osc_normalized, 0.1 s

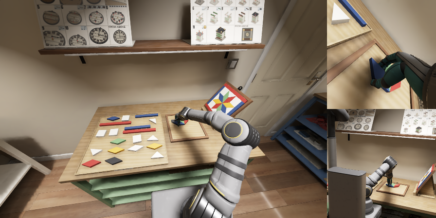R 590 -34 23, 0 -1 -100, 100 0 0, 41, tips 13 12 105, 20 66 105, 5 66 105. Base. Camera 24 148 645, 76 -10 -64, -12 -99 0

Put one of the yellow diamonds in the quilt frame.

[0.000, 0.000, 0.000, 0.000, 0.000, 0.000, -0.15, 0.000, 0.000, 0.000, 0.000, 0.000, 0.000, 0.000, 0.000, 0.000, 0.000, 0.000, 0.000]
